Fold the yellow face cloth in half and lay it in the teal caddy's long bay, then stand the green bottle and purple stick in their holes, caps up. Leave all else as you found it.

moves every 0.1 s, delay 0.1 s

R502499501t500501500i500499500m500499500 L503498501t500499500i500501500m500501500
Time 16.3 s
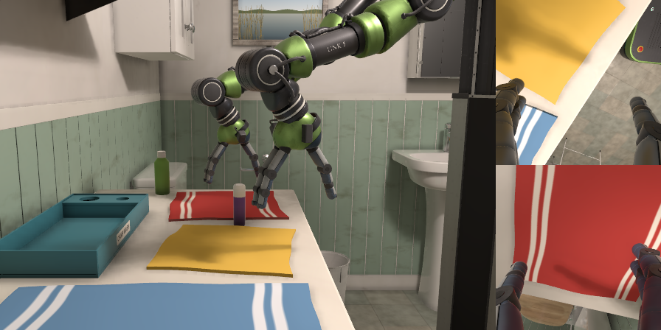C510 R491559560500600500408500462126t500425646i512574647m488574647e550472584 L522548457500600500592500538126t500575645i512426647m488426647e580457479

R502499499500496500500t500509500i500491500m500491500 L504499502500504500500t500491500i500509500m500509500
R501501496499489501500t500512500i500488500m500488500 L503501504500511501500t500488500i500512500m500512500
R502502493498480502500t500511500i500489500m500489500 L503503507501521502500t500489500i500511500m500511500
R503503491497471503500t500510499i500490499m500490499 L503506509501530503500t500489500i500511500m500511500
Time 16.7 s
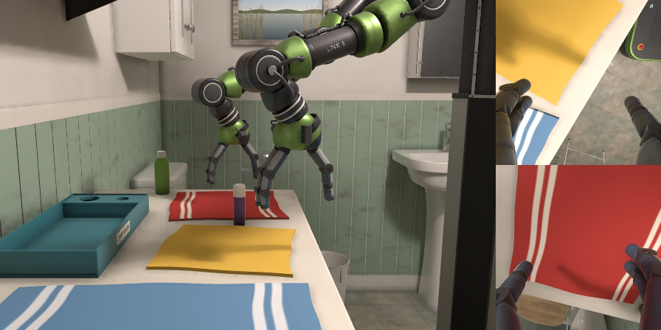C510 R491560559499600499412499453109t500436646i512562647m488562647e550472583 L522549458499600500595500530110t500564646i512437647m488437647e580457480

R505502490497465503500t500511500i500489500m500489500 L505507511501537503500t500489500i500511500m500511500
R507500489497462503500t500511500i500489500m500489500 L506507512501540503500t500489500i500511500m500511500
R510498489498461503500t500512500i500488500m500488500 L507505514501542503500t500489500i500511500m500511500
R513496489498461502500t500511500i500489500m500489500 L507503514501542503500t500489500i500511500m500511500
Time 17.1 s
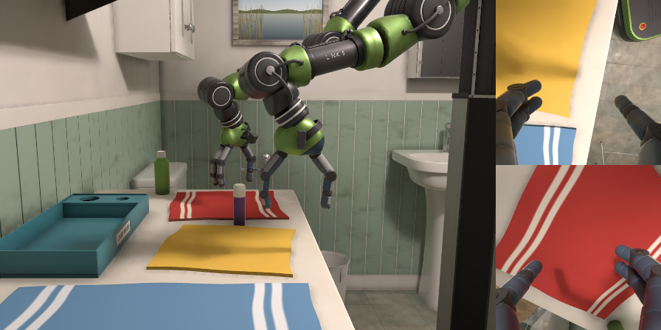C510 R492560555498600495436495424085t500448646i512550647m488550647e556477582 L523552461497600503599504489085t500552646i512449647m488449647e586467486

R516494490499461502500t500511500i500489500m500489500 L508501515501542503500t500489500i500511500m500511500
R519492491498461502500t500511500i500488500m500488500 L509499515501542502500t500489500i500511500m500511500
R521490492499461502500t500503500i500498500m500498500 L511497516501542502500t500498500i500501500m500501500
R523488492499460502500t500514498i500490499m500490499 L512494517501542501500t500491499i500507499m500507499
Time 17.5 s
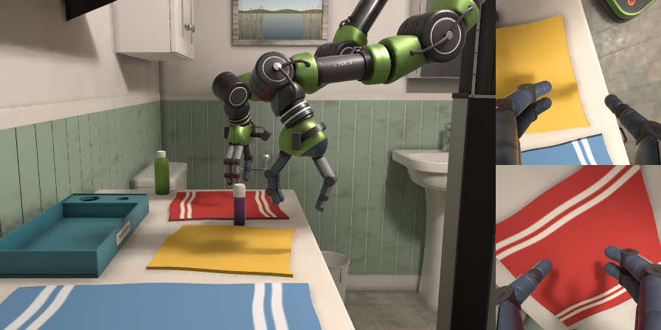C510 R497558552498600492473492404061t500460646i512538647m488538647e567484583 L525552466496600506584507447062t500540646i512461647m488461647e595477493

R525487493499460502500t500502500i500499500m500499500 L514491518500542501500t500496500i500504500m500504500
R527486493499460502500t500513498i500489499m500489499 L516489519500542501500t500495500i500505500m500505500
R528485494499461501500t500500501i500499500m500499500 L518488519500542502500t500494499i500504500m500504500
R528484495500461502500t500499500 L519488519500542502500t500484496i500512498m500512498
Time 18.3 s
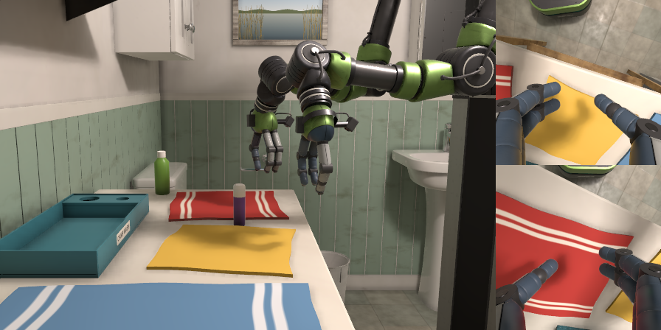C510 R513549548502600491555491417052t500465645i512534646m488534646e589495592 L535545477501600508509508401047t500533645i512468646m488468646e619493503

R529483495500461503500 L520486519499542502500
R530482495500461503500 L521486519498542502500
R531482494500461503500 L521486519498542502500
R531482494500461503500 L522485520498542502500
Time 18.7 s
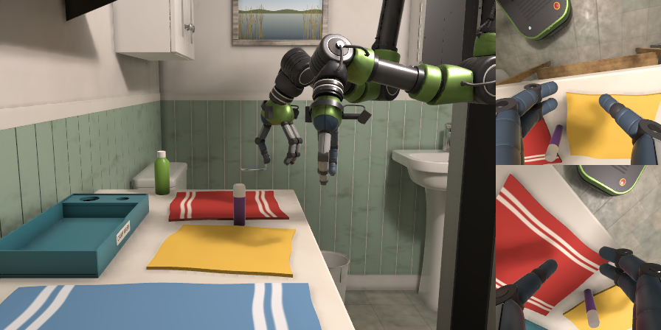C510 R522544546503600493585494448052t500465645i512534646m488534646e599498599 L541541483502600506464507407051t500535646i512466646m488466646e631497505

R532482492501461503500 L522485521498542502500
R532481491501461503500 L522485521498542502500
R534481487502460503500 L522485521498542503500
R535481483503460503500 L523485521498542503500
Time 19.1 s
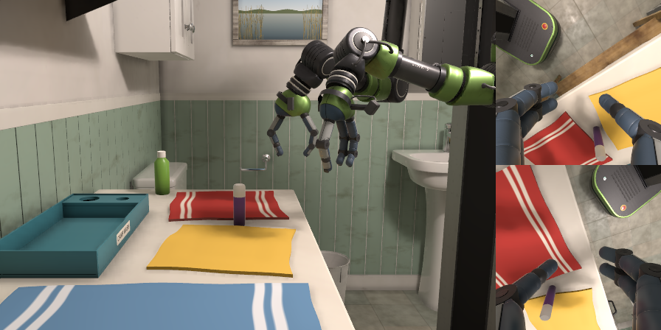C510 R532538543503600495599497487052t500465645i512534646m488534646e607499605 L548536489502600503427504432051t500535646i512466646m488466646e643499507

R533482481503464503500 L521486520498538503500
R529485481503470503500 L518488517498533502500
R521489485502479502500 L513492512498523502500
hold
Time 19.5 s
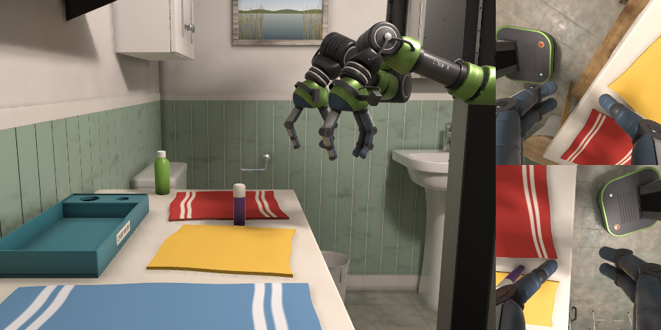C510 R541533537500600500597500522052t500465645i512534646m488534646e609499607 L554533494500600500407500463051t500535646i512466646m488466646e653499508

L504498503
R502499499500498500500 L502499502500502500500
L501499501
hold
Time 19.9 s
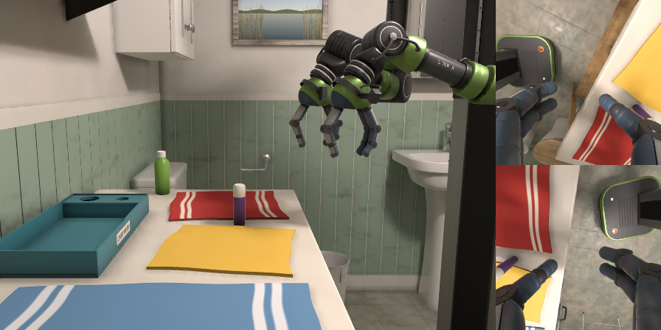C510 R542533536500600500596500527052t500465645i512534646m488534646e610499608 L554532495500600500405500468051t500535646i512466646m488466646e654500508

hold
hold
R502499501
L502499501
R502499501
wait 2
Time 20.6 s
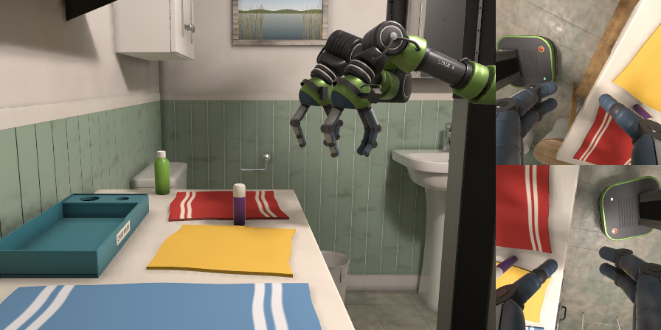C510 R543532536500600500596500527052t500465645i512534646m488534646e610499608 L555532495500600500405500468051t500535646i512466646m488466646e654500508

hold
B502502499
B506508495
B512516489
B518523483
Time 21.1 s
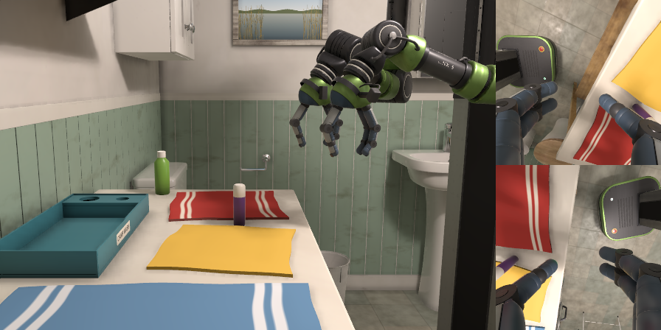C510 R541532535500600499597500525052t500465645i512534646m488534646e609499605 L553532494500600499405499470051t500535646i512466646m488466646e652500504

B524530478
B530537473
B535543469
B539548466
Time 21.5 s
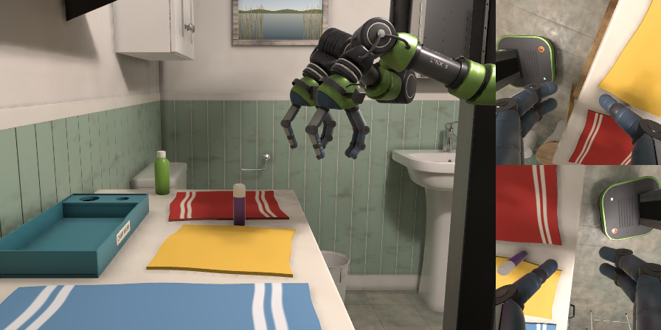C510 R534532525500600500598500518052t500465645i512534646m488534646e607499589 L542532483500600499403499477051t500535646i512466646m488466646e642500486

B541551463
B543553461
B545555460
B546556460
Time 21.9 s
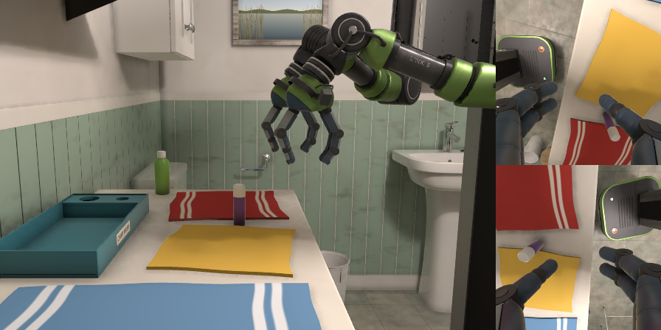C510 R521532511500600500600500507052t500465645i512534646m488534646e601499567 L525532468500600500401500488051t500535646i512466646m488466646e625500460

B545555460
B543552462
B540549464
B536545467
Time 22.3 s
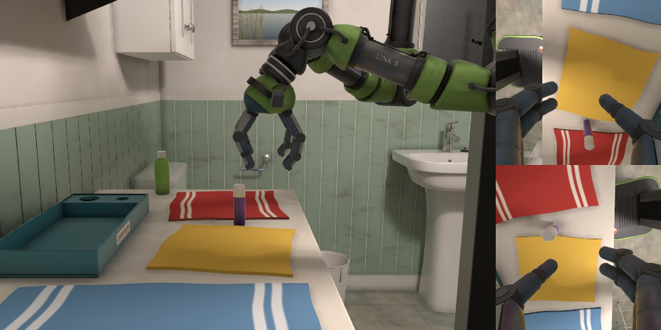C510 R506533498500600500600500496052t500465645i512534646m488534646e593499546 L505532455500600500400500499051t500535646i512466646m488466646e604500437

B532541471
B528535475
B522528480
B516520485
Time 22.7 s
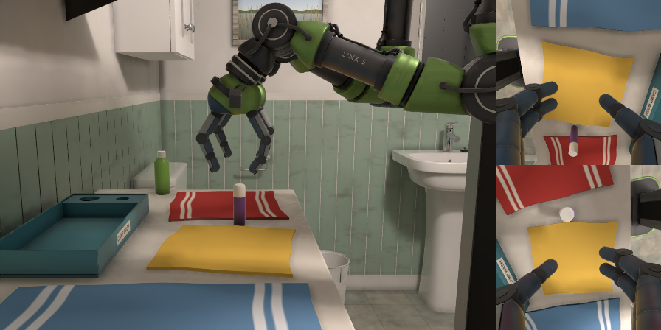C510 R496533490500600500599500488052t500465645i512534646m488534646e586499532 L492532448500600500400500506051t500535646i512466646m488466646e589499422

B510513491
hold
hold
hold
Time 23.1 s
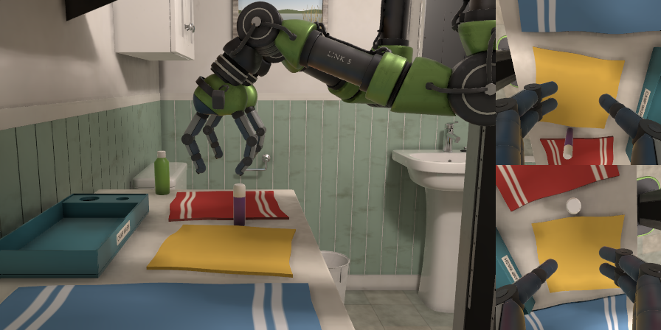C510 R494533489500600500599500487052t500465645i512534646m488534646e584499529 L489532447500600500400500508051t500535646i512466646m488466646e586500419

hold
hold
hold
hold
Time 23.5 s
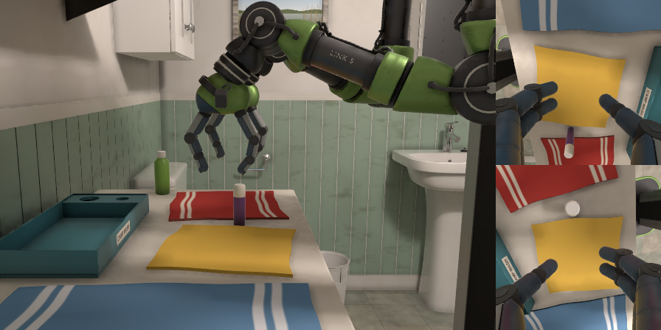C510 R494533490500600500599500487052t500465645i512534646m488534646e584499529 L489532447500600500400500508051t500535646i512466646m488466646e586500420

hold
hold
R502499501
R501501501 L501501501
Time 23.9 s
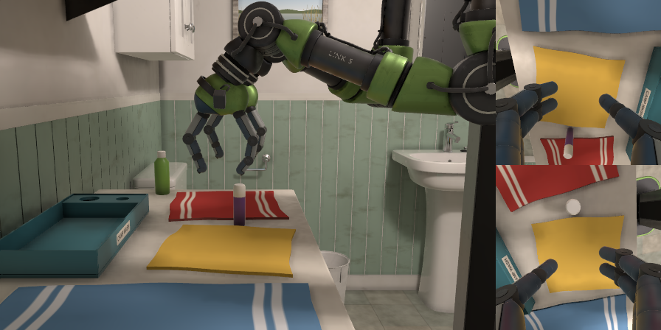C510 R494532489500600500599500487052t500465645i512534646m488534646e584499529 L489532447500600500400500508051t500535646i512466646m488466646e586500419

R500507500e499508499 L500507500e499508500
R500516500e499516500 L500516500e499516500
R501525500e500524500 L501525499e500524500
R501532500e501528501 L501532500e501528500
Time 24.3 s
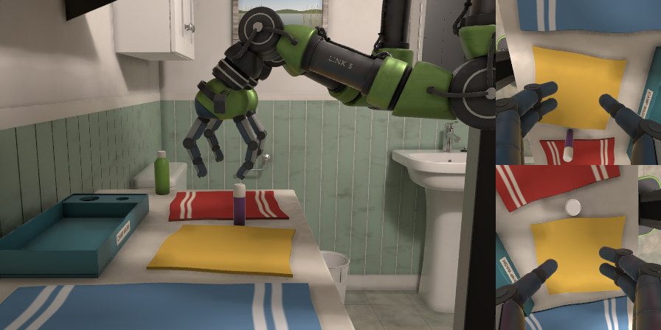C510 R494537489500600500599500487052t500465645i512534646m488534646e584503529 L489536447500600500400500508051t500535646i512466646m488466646e586503419

R502533500e501529501 L501533500e501529500
R501531500e500529500 L501531500e500529500
R501529500e500529500 L501528500e500529500
R501529500e500529500 L501529500e500529500
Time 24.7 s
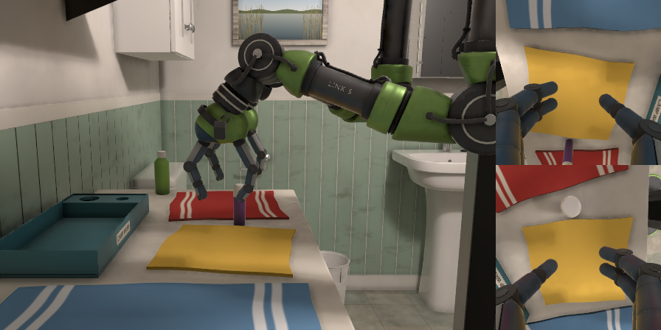C510 R494547490500600500599500487052t500465645i512534646m488534646e584512529 L489546447500600500400500508051t500535646i512466646m488466646e586512419

R501528500e499529500 L501528500e500529500
R501529500e500529500 L501529500e500529500
R501528500e499529500 L501528500e500529500
R501527500e499529500 L501527500e499529500
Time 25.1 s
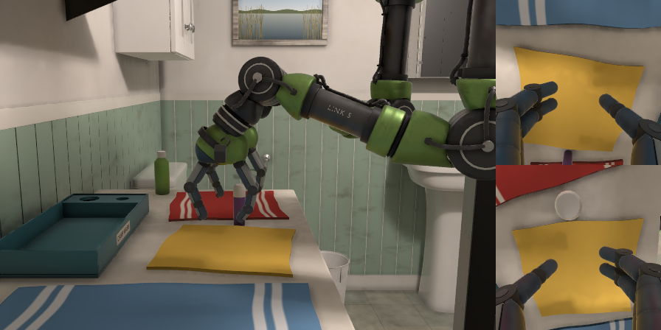C510 R494556489500600500599500487052t500465645i512534646m488534646e584521529 L489556447500600500400500508051t500535646i512466646m488466646e586521419

R501523500e498529499 L501523500e498529501
R501516500e498523499 L501516501e498524501
hold
hold
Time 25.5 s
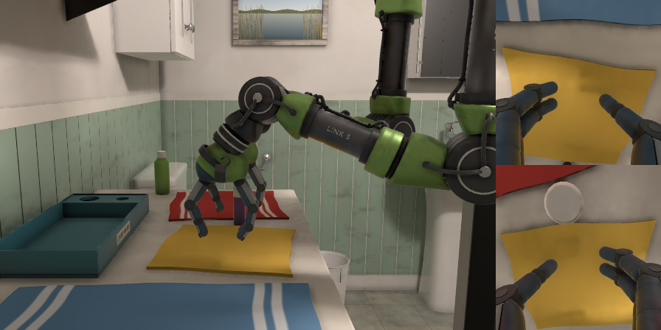C510 R494562489500600500599500487052t500465645i512534646m488534646e584529529 L489562447500600500400500508051t500535646i512466646m488466646e586529419

hold
hold
R500510504 L499510495500501500500
R500520506 L498520491
R500526507500499500500 L497527490500502499500
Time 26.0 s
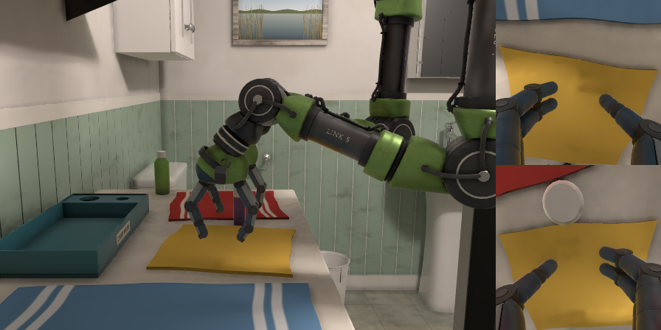C510 R494563490500600500599500487052t500465645i512534646m488534646e585529529 L489563447500600500400500508051t500535646i512466646m488466646e586529419

R500526505 L499527493
R501522503 L500522496
R501517502500500500500 L501518498
R501510501
